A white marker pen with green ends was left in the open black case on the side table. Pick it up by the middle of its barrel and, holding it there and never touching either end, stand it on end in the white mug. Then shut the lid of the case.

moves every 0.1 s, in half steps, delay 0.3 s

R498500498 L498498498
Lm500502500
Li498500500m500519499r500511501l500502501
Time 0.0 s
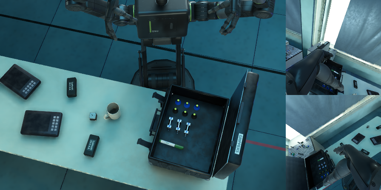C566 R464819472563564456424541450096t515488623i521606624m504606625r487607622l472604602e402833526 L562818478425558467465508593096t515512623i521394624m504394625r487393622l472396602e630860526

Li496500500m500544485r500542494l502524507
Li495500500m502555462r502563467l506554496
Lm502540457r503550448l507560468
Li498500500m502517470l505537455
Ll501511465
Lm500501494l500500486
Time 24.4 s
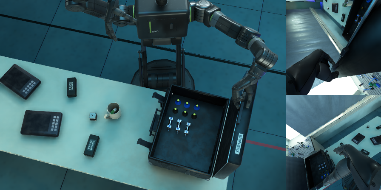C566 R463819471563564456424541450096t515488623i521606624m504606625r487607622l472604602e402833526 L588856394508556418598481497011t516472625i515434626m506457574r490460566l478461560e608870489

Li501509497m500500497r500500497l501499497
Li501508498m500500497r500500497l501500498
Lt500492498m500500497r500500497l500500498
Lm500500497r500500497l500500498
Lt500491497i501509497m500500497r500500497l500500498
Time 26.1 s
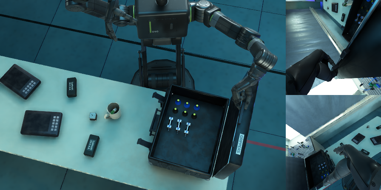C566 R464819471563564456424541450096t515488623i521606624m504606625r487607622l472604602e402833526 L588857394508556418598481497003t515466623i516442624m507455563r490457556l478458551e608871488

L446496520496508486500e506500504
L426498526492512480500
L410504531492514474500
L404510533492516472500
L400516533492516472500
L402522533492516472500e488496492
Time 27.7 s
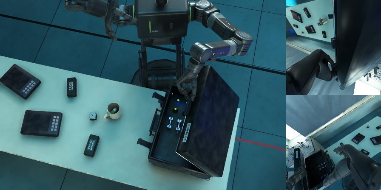C566 R463819471563564456424541450096t515488623i521606624m504606625r487607622l472604602e402833526 L532873411509540409565428475000t516464623i516441625m507455563r490457556l478458551e598871482

L440578522502514470500
L442582520502512470500
L448584518502512470500t499495499i502512496
L454588518504512470500e442514482
L458592516504510470500e440516484
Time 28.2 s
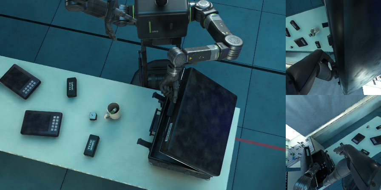C566 R463819471563564456424541450096t515488623i521606624m504606625r487607622l472604602e402833526 L514892417508538408541414468000t516463622i516440625m507455563r490457556l478458551e586872476

L464592512504508470500
L472588512504508472500
L478580510506508476500
L486566508504506480500
L490554506504504484500
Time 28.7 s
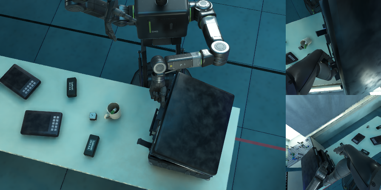C566 R463819471563564456424541450096t515488623i521606624m504606625r487607622l472604602e402834526 L502915420510538408514408463000t516462622i516439625m507455563r490457556l478458551e571877472

L494542504502502486500t498497500
L496534504502502490500
L498524504502502492500
L498518504502502494500
L500514504502502496500
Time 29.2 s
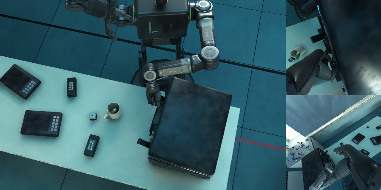C566 R463819471563564456424541450096t515488623i521606624m504606625r487607622l472604602e402833526 L498932421513539409496408460000t517461622i516439625m507455563r490457556l478458551e562884469

L500510502502502496500
L500506502
L500504502502500498500
L500506502502500498500
L500506504502500498500
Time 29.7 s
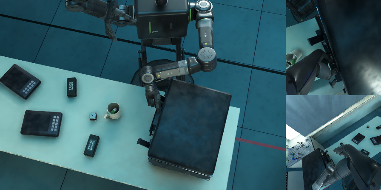C566 R463819471563564456424541450096t515488623i521606624m504606625r487607622l472604602e402833526 L498938421513539409490409460000t516462623i516439625m507455563r490457556l478458551e559886469

L500506504502500498500
hold
L500502502502500498500
L500502502
hold
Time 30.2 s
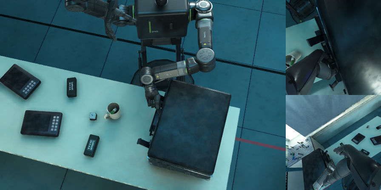C566 R463819471563564456424541450096t515488623i521606624m504606625r487607622l472604602e402834526 L497940422514539409488410459000t516462623i516439625m507455563r490457556l478458551e558887469

L502500502
hold
L502500502
hold
L500500502t499498499i501507498
L500500504t500499500i500499500
L500500506t500501500
L500500510i500498500
L496500516t499502500i500498500
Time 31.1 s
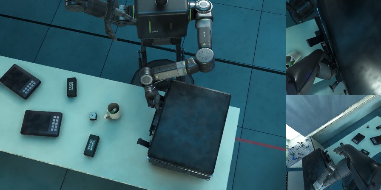C566 R463819471563564456424541450096t515488623i521606624m504606625r487607622l472604602e402834526 L497941422515540409487410459001t517463623i516439625m507455563r490457556l478458551e557888469

L494498526i500497500
L490496536t499505500i500495500m500500501r500500501l500501501e492490504
L490492542t498513500i499490500m500501505r500500503l501502503e490494500
L488480546t499507500i499496500m500500506r500501504l500501502e492510500
L490464548t499509500i499493500m500500506l501502505e492504498
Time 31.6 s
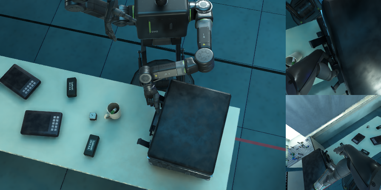C566 R463819471563564456424541450096t515488623i521606624m504606625r487607622l472604602e402833526 L496941425514540410487410458006t517467624i516436625m507455563r490457556l478458551e557888469

L494446546t500511500i500490500m499500506r500503504l500501503e496486502
L500434542t500516500i500485500r500502504l500500503e498470504
L506426540t500516500i500486500r500502503l500500503e500450508
L512428540m500500501r500500502l501500502e504422516
L516428542r500500502e508406524
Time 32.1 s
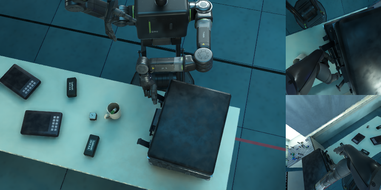C566 R463819471563564456424541450096t515488623i521606624m504606625r487607622l472604602e402834526 L493935436514540410487410458025t515480624i515424625m507456571r490459561l478460556e555887469

L520428544m500500501l501500501e514408528
L524440544500500500500r500499502e516428526
L524450540e516438526
L518464532e512452522
L514476522l500501501
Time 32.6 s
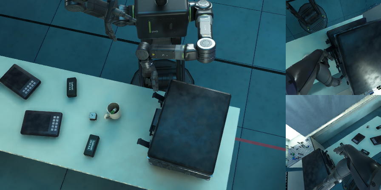C566 R463819471563564456424541450096t515488623i521606624m504606625r487607622l472604602e402833526 L495917446514540409487410458048t515496624i515411625m506456574r490461565l479460558e557868474

L510486514
hold
hold
hold
hold
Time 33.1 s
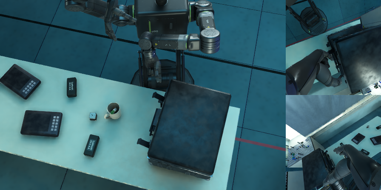C566 R463819471563564456424541450096t515488623i521606624m504606625r487607622l472604602e402833526 L499908454514540409487410458048t515496624i515411625m506456574r490460566l479461560e560858478

hold
L504500500
hold
hold
hold
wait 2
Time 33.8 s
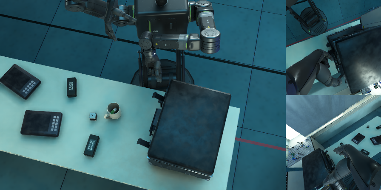C566 R463819471563564456424541450096t515488623i521606624m504606625r487607622l472604602e402833526 L499908454514540409487410458048t515496624i515411625m506456574r490460566l479461560e561858478

hold
hold
hold
hold
hold
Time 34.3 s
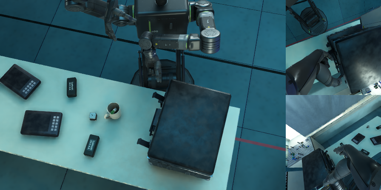C566 R463819471563564456424541450096t515488623i521606624m504606625r487607622l472604602e402833526 L499908454514540409487410458048t515496624i515411625m506456574r490460566l479461560e561858478

hold
hold
hold
hold
hold
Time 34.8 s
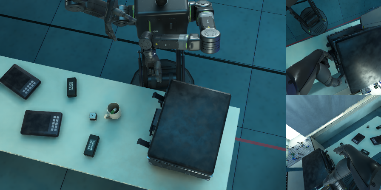C566 R463819471563564456424541450096t515488623i521606624m504606625r487607622l472604602e402833526 L499908454514540409487410458048t515496624i515411625m506456574r490460566l479461560e561858478

done
